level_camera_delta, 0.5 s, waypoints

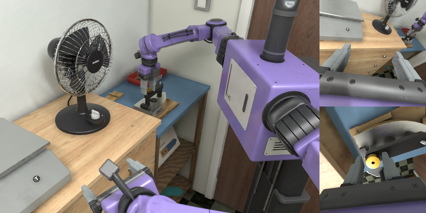R -17 636 1180, 0 100 0, 67 0 74, 42. L -77 455 450, -46 36 81, 80 -22 56, 94. Base. Camera 775, 3 52 85, 100 -5 0

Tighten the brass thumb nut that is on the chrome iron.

R500499500499351500500 L500500500 B500500500
